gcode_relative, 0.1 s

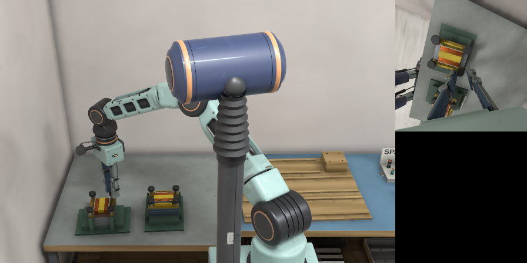R 466 447 99, 0 0 -100, 84 55 -1, 29. Base. Camera -963 244 1170, 85 -4 -52, -6 -100 -1

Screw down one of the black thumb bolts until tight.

G91 G1 X0.5 Y-0.2 Z-0.4 A0.2 B-0.1 C12.2 S28.8
